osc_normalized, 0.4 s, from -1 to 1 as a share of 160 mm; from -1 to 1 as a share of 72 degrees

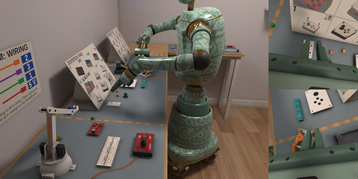R 416 -8 891, 15 68 -72, 98 -21 0, 11. L 560 425 893, 70 -9 -71, -13 -99 0, 18. Base. Camera 416 1451 1372, 3 -90 -43, -100 -3 -1

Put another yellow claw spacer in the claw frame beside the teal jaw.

[-0.027, 0.069, -0.040, 0.000, 0.000, 0.000, 1.00, 0.000, 0.000, 0.000, 0.000, 0.000, 0.000, 0.67, 0.000, 0.000, 0.000]
